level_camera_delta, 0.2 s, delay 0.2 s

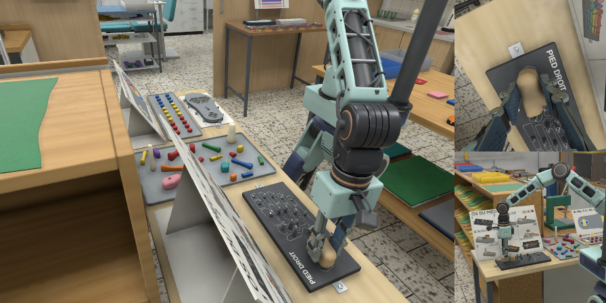R 212 476 375, -1 100 0, -96 -1 -27, 34. Base. Camera 1389, 1 55 83, 100 -3 0

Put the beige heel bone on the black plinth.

R500500500500500500515 B500500500
